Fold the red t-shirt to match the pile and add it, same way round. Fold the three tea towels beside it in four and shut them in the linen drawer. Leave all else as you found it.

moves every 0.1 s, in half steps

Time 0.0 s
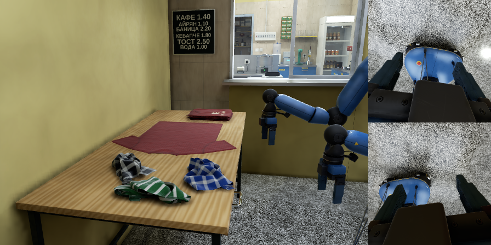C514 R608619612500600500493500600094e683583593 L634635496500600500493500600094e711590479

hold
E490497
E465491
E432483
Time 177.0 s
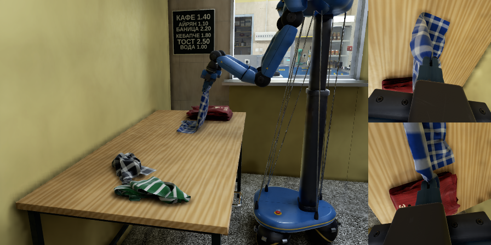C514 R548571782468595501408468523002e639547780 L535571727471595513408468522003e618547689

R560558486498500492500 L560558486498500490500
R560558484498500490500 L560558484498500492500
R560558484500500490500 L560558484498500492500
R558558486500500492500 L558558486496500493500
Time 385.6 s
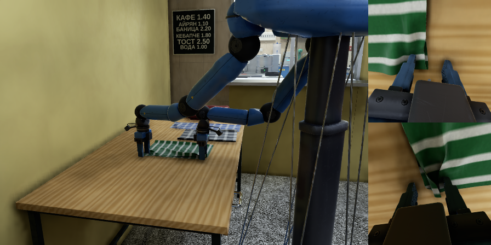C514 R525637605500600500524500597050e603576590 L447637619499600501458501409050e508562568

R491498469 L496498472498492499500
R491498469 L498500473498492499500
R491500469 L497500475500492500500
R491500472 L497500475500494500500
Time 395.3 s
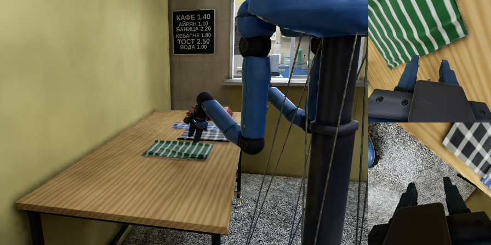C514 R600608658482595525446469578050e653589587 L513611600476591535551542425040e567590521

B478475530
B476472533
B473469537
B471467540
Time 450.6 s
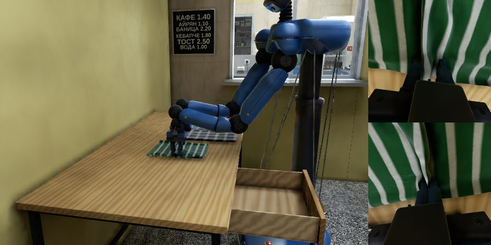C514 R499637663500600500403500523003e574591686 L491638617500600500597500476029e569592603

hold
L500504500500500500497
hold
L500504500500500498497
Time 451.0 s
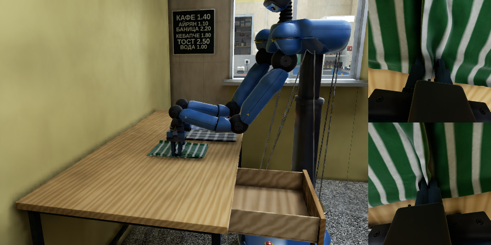C514 R499637663500600500403500523003e574591686 L491638617500600500597500476024e569592603

hold
L502504500500500500497
hold
L502504498500500500497
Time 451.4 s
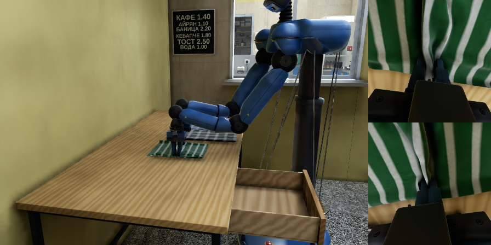C514 R498637663500600500403500523003e574591686 L491638617500600500597500476019e569592603

hold
L500504500500500500497
hold
L500504500500500498497
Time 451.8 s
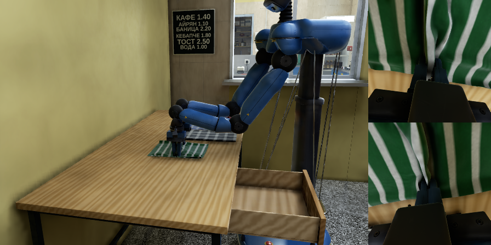C514 R499637663500600500403500523003e574591686 L491638617500600500597500476015e569592603

hold
L500504500502500500497
hold
L502504498500500500497
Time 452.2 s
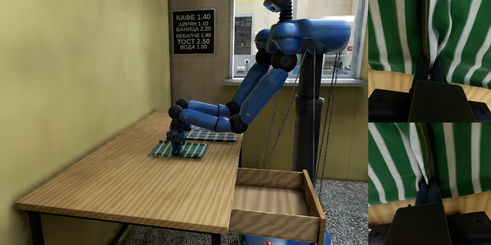C514 R499637663500600500403500523003e574591686 L491638617500600500597500476011e568592602

hold
L500504500500500500497
hold
hold
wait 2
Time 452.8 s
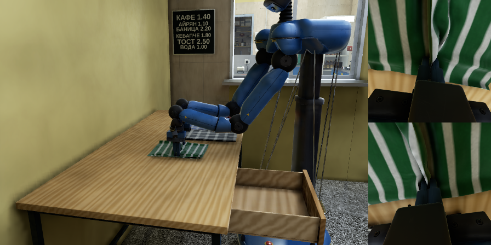C514 R499637663500600500403500523003e574591686 L491638617500600500597500476005e569592602

L500504500500500500507
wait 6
R500498500 L500504500500500500492
R500496500 L500502500
R500492500 L500498500
R500488500 L500494500
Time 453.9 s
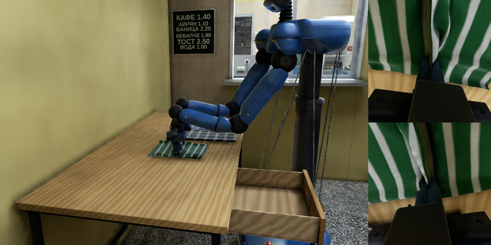C514 R499636663500600500403500523003e574591686 L491638617500600500597500476005e569592602

R500482500500500502500 L500488500
R500476500500500504500 L500482500500500502500
R504470500498500506500 L500474498500500504500
R506466498496500508500 L500470498500500504500
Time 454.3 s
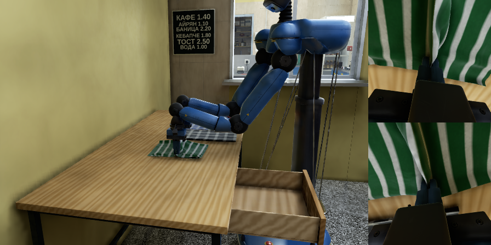C514 R499631663497600499403497523003e575591686 L491634617498600500597502476004e569593602

R506464498496500508500 L498466498500500504500
R506464498498500508500 L498464498500500504500
R504472500498500506500 L498470500502500504500
R504480500 L500480500
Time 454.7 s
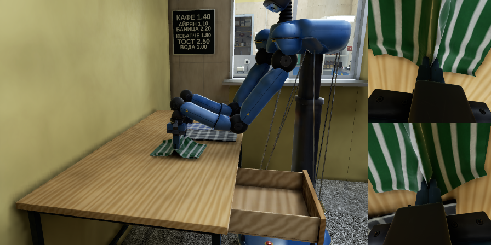C514 R500624662491600497403492523003e577593687 L491627616495600501597505476004e568592602

L500490500
hold
hold
R500498500
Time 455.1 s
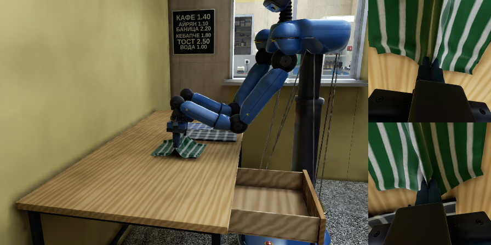C514 R500623662491600497403492523003e577592686 L490626616495600501597505476004e568592602

R500498500500500502500 L500498500
R500492500500502504500 L498492500500502504500
R502484500502504508500 L494484502503504510500
R502470500507508514500 L490472505505506516500
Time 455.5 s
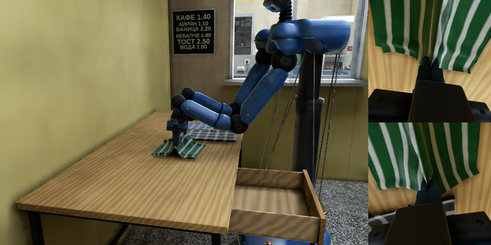C514 R500620662486599499404487525003e578593686 L489623617490599503596510474004e569593602

R502458502511512519500 L486460505507510522500
R502452502511512521500 L482452505509512523500
R504452500511512523500 L480450507511512525500
R502452500511514523500 L480450507511512525500
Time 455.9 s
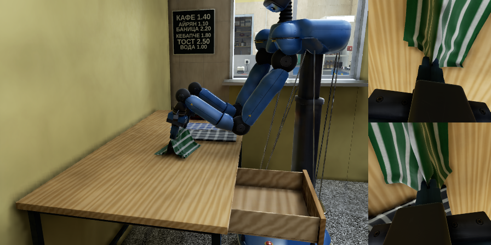C514 R501610662470595509411469532003e581595684 L485613618473596512590529468004e571594601

R502452502511514523500 L482452509510512525500
R502450502511512521500 L480450509510512525500
R502450502511512521500 L480450507510512525500
R500452500511512523500 L482452507510512525500
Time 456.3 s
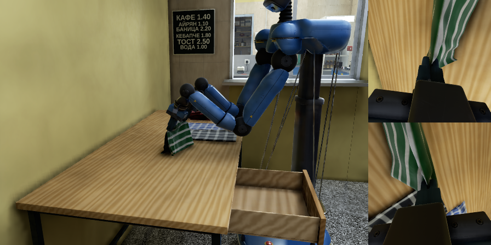C514 R501599663456587520421452537003e584595681 L481602620457588522579548463004e572595599

R502458500511512521500 L484456507509510523500
R502468500509510516500 L488468505507508518500
R500478500507506510500 L492480502505506512500
L496490502
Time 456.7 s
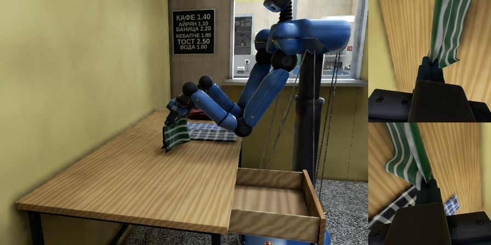C514 R501593663449581528428442538003e585595678 L479596621449581528571559461004e573596598

R500498500500500502500
hold
L500500500
hold
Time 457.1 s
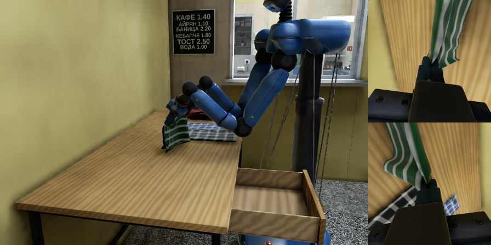C514 R501593663448581528429441538003e585595678 L479596621449581528571559461004e573595598

hold
hold
hold
hold
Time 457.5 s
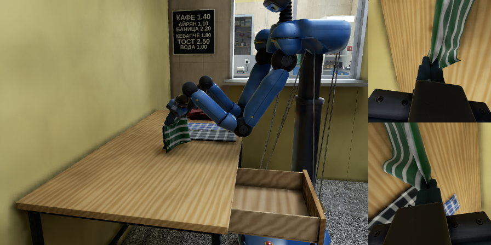C514 R501593663448581528429441538003e585595678 L479596621449581528571559461004e573595598

hold
hold
hold
hold
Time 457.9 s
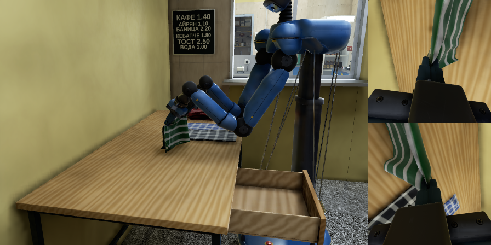C514 R501593663448581528429441538003e585595678 L479596621449581528571559461004e573595598

hold
hold
hold
hold
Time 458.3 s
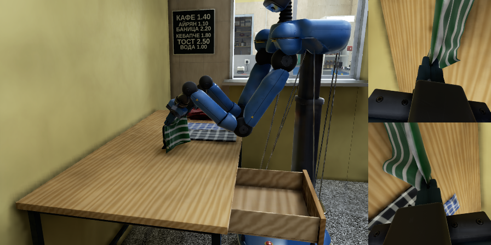C514 R501593663448581528429441538003e585595678 L479596621449581528571559461004e573595598

hold
B499500500
B494502502
B483504505
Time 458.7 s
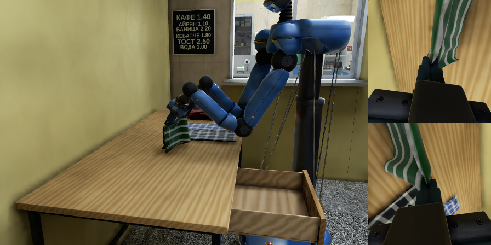C514 R502593662449581528428442538003e586595678 L480596620449581528571558461004e574595598

B469507508
R510492497 B457510511
B448512514
B443513516
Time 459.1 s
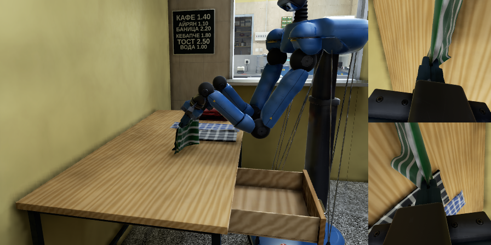C514 R522593651447581526427441535003e602595671 L501596608448581526573559464004e593595590

B441514516
B443514515
B447512515
B455510513
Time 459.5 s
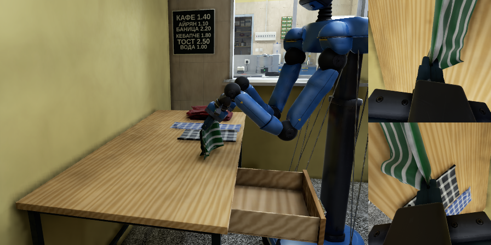C514 R547593638446581523426441532003e626595662 L528595594446581524574559467004e621595581

B464508510
B475506507
B488503504
B498504503
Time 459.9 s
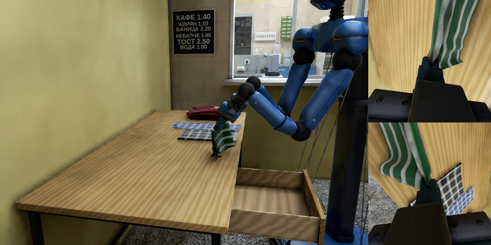C514 R557592633445581522425441530003e638595658 L539595589446581523574559469004e634595577

B499511506
B495522511
B491532516
B488540520
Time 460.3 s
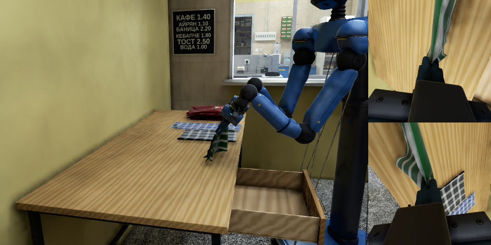C514 R558593619445581520424442528003e639595648 L542596574445581520576558471004e637595567

B487545523
B487546524
B488545524
B489541522
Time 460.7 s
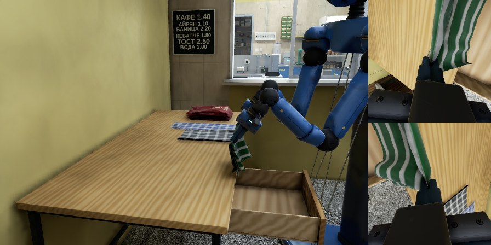C514 R567593587444581516422441522003e645595624 L554596542444581517578559477004e649595543

B490536519
B492529515
B494520511
B497510506
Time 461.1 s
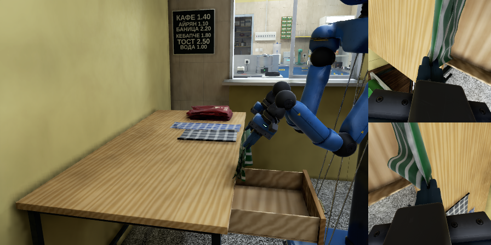C514 R573592570443581514421441518003e649595608 L562595524443581515578559481004e658595528

hold
hold
hold
hold
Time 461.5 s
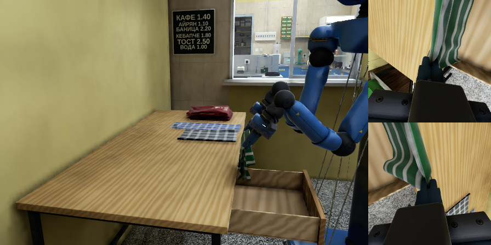C514 R572593572443581513421442519003e649595608 L561596526443581514579558480004e659595527

hold
hold
hold
hold
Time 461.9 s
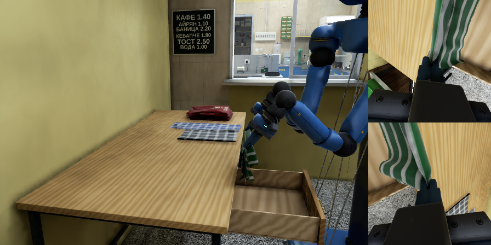C514 R573593571443581514421441519003e650595608 L562596524443581514579559481004e659595527

hold
hold
hold
hold
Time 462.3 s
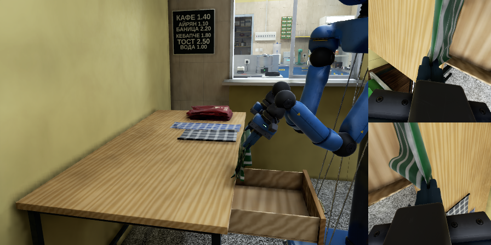C514 R572593571443581514421441519003e650595608 L562596525443581514579559481004e659595527

hold
hold
hold
hold
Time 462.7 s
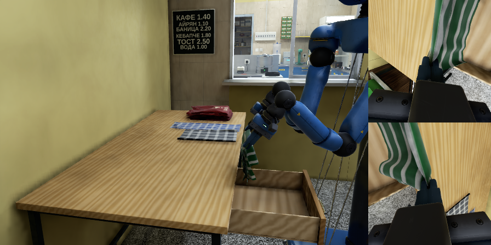C514 R572593571443581514421441519003e650595608 L562596525443581514579559481004e659595527

hold
hold
hold
hold
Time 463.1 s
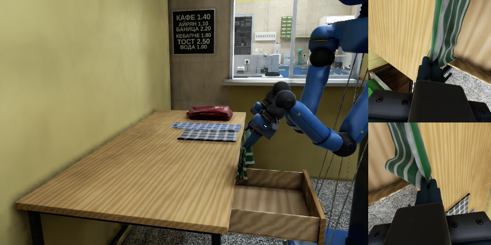C514 R572593571443581514421441519003e650595608 L562596525443581514579559481004e659595527

hold
hold
hold
hold
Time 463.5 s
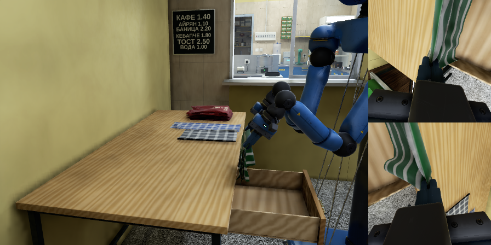C514 R572593571443581514421441519003e650595608 L562596525443581514579559481004e659595527

hold
hold
hold
hold
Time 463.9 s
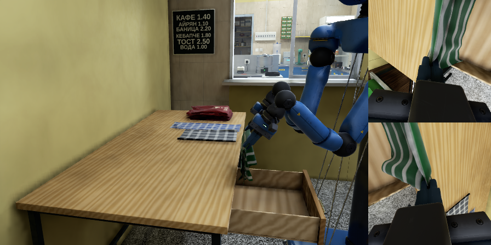C514 R572593571443581514421441519003e650595608 L562596525443581514579559481004e659595527

hold
hold
hold
hold
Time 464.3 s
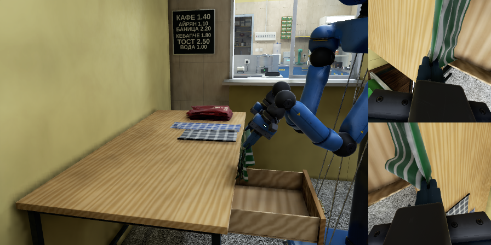C514 R572593571443581514421441519003e650595608 L562596525443581514579559481004e659595527

hold
hold
hold
hold
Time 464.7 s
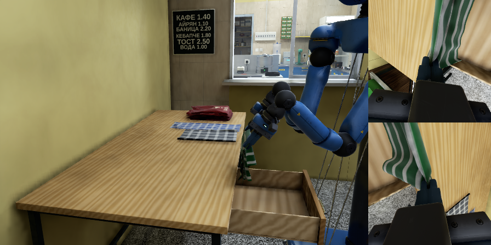C514 R572593571443581514421441519003e650595608 L562596525443581514579559481004e659595527

hold
hold
hold
hold
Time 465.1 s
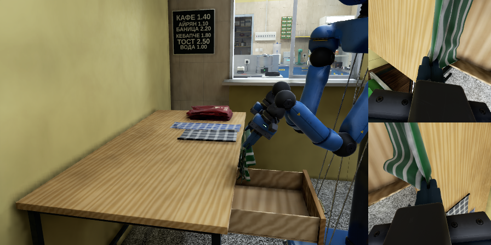C514 R572593571443581514421441519003e650595608 L562596525443581514579559481004e659595527

hold
hold
hold
hold
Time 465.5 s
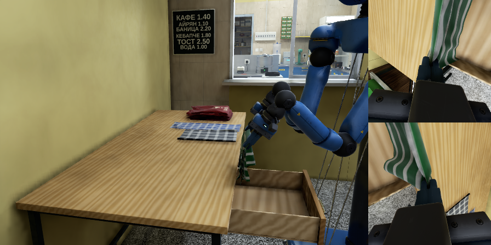C514 R572593571443581514421441519003e650595608 L562596525443581514579559481004e659595527

hold
R500500500 L500500500
R500508500500500498500 L500508500498500498500
R500520500499498494500 L500520500499500494500
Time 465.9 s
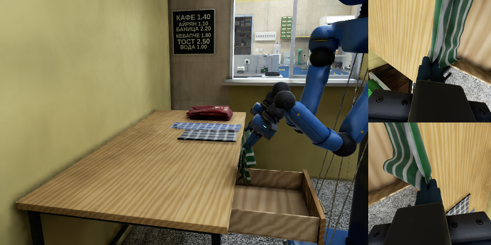C514 R572594571444582514420442518003e650595608 L562597525444582514579557480004e659595527

R500536502499496487500 L500536502499500487500
R500550502498494481500 L498548502495500483500
R497558504498494479500 L498558502494500480500
R497562504498494479500 L498560500494500480500
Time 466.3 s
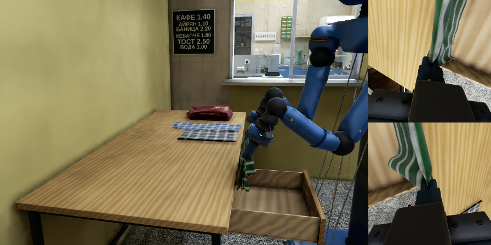C514 R572606571455589510413454516003e649596610 L561609525456589511586546478004e657595528

R500562502496494479500 L498560500496500481500
R500560500496494479500 L498560500496498479500
R498560502498494479500 L500562500494498478500
R498560502498494479500 L500560500494500480500
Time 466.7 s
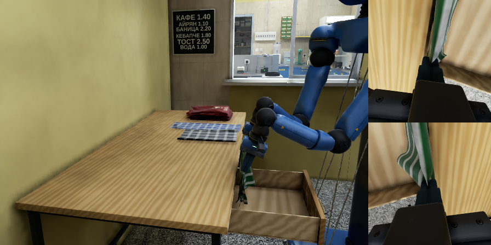C514 R571619571470595507406469513003e647596613 L561622525470595507593531477004e654593529

R498558502496494479500 L498558502494500480500
R500554502496494481500 L498554502496500481500
R500540502499496485500 L500540500497500487500
R500524502500498492500 L500524500498500491500
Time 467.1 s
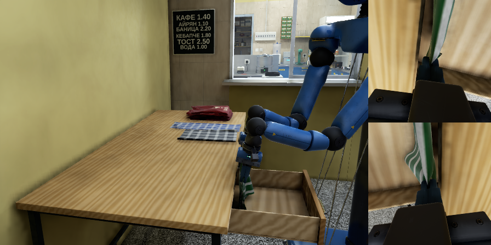C514 R571630572482598504402482510003e644595614 L560633525482598504595518476004e650590529

R502510500499498496500 L500508500
hold
hold
hold
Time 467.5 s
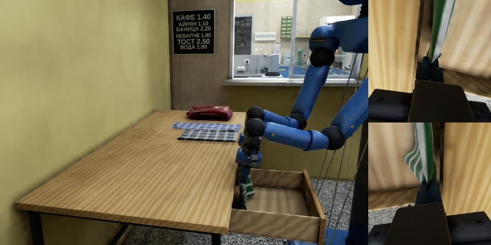C514 R571631572483599504402483509003e644595614 L560633525483598504596517476004e649589529

hold
hold
L500500498
L498500498
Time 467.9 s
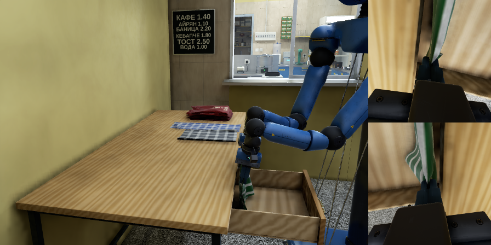C514 R571631572483599504402483509003e644595614 L560634525483598504596517476004e649589529

hold
hold
hold
hold
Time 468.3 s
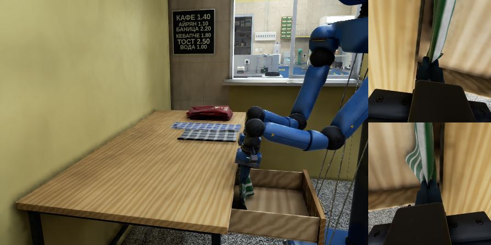C514 R571631572483599504402483509003e644595614 L560634525483598504596518476004e649589529

hold
hold
hold
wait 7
R500498502509502496500 L500498500498500498500
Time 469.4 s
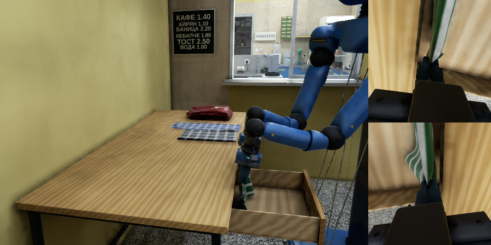C514 R571631572484599505402483509003e644595614 L560634525483598504596517476004e649589529

R500496502516504491500 L500496500
R500496500519504490500 L500496500498500498500
R500496500520504490500 L500496500499500496500
R502496500520506490500
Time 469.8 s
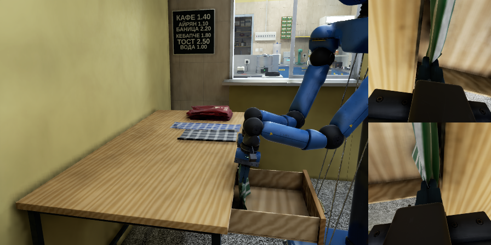C514 R571630572492598520401490510003e639590608 L560633525486599503596515476004e647588530

R502496502518506491500 L502496500498500498500
R502496502509502494500
L500496500500500498500
R500500500500500500500 L500498500
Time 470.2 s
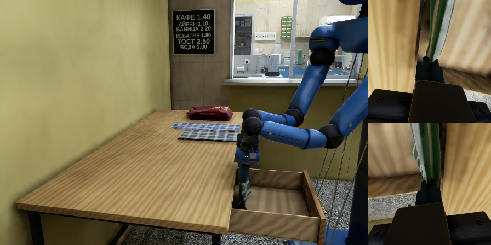C514 R571630572496597526401493512003e636587605 L560632525487599503596514476004e647588530

R500500500
hold
hold
hold
